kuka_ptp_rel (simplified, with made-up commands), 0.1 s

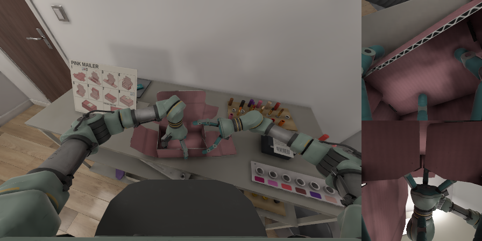R joints 49 46 -69 87 -57 60 13, 479 -88 98, -2 95 -31, -88 13 46, 142, tips 0 -93 139, 75 50 140, -61 35 148. L joints 65 15 -81 90 -143 109 128, 455 11 21, -9 -6 -99, 0 100 -7, 117, tips 0 65 147, 63 -35 145, -55 -30 147. Torso joints 383. Base. Head 0 49. Camera 98 -2 615, 66 0 -75, 0 -100 0

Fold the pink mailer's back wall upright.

R: SET_thumb({thumb_x 0.0, thumb_y -2.5, thumb_z -0.7})
R: SET_index({index_x 2.4, index_y 3.4, index_z -1.5})
R: SET_middle({middle_x -3.9, middle_y 2.2, middle_z -1.6})
L: PTP_REL {A1 0.06, A2 0.02, A3 0.01, A4 0.02, A5 0.04, A6 0.05, A7 -0.03}
L: GRIP(119.8)
